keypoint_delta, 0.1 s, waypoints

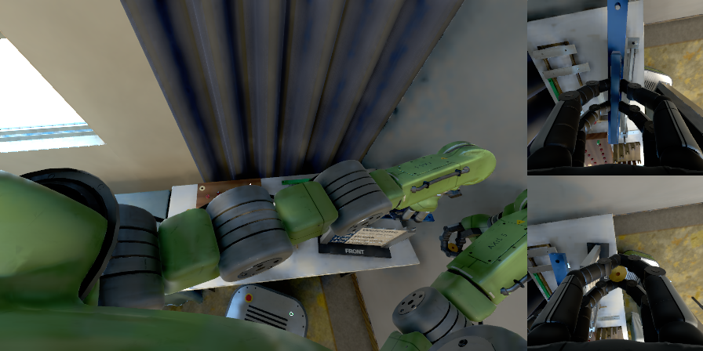R 523 607 156, 0 100 0, 0 0 -100, 0, tips 20 2 143, 18 8 148, -18 5 146, -18 -1 143. L 419 613 266, 0 100 0, -7 0 -100, 5, tips 19 10 146, 18 -11 146, -18 -11 146, -18 10 146. Base. Camera 892, 0 84 54, 100 0 0

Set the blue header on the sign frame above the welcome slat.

R500500500499499501499499501t499527479i500450456m500457462r500538467 L499500500501499505500500495t500480489i500531482m500531482r500469482 B500500500
